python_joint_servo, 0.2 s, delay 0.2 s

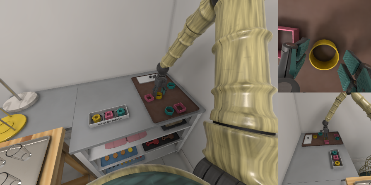R joints 140 25 -8 107 -25 -33 4, 677 -459 886, -2 1 -100, -7 -100 0, 69. Torso joints 622. Base. Head -24 41. Camera 128 -35 1479, 69 -31 -66, -41 -91 0
arm.servo_j([2.448, 0.432, -0.138, 1.860, -0.444, -0.573, 0.067])
arm.gripper.move(0.069)
torso.move(0.622)
base.move(0.000, 0.000, 0.000)
head.move(-0.418, 0.715)

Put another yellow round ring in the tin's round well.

arm.servo_j([2.442, 0.431, -0.137, 1.861, -0.445, -0.565, 0.068])
